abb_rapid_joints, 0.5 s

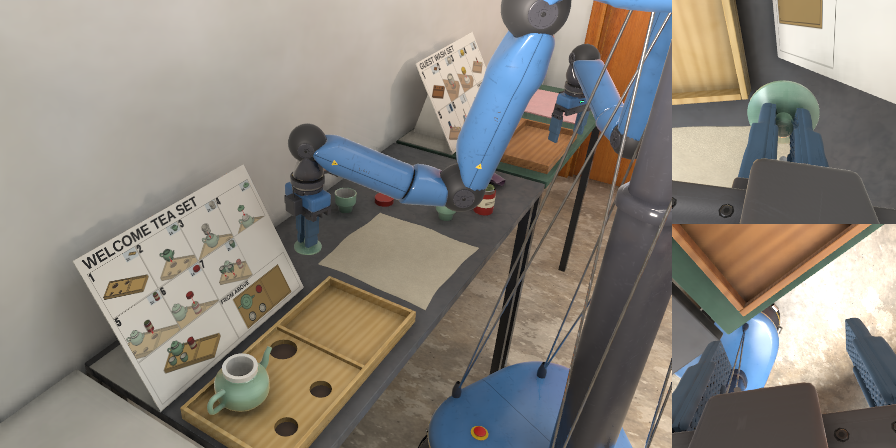R joints 24 0 114 0 -112 -24, 401 -361 121, 4 -2 -100, 0 -100 2, 94. L joints 57 8 105 1 -112 44, 300 547 122, 2 1 -100, 98 17 2, 14. Torso joints 746. Base. Camera -683 1070 863, 72 -44 -54, -51 -86 1
T_ROB_R: MoveAbsJ [24.3,0.2,114.2,-0.1,-111.8,-24.4], vmax, fine, tool0;
T_ROB_R: g_MoveTo 94.0;
T_ROB_L: MoveAbsJ [56.7,7.9,105.0,0.5,-111.9,43.5], vmax, fine, tool0;
T_ROB_L: g_MoveTo 14.4;
Set_torso [745.7];
Set_base [0.0,0.0,0.0];

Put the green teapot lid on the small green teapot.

T_ROB_R: MoveAbsJ [24.3,0.1,114.3,-0.1,-111.8,-24.4], vmax, fine, tool0;
T_ROB_L: MoveAbsJ [72.7,11.1,105.4,-0.1,-111.7,27.2], vmax, fine, tool0;
T_ROB_L: g_MoveTo 7.6;
Set_base [0.2,0.0,0.0];
